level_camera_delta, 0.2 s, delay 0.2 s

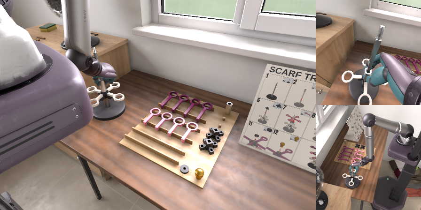R -252 412 704, -34 89 31, 67 0 75, 15, tips 15 32 125, 24 61 124, 6 63 125, -10 43 56, -22 42 50. Base. Camera 563, -2 61 79, 100 3 0

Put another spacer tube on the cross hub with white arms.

R500498501500500500502t500498500i500502500m500502500r500500500l500500500 B500500500
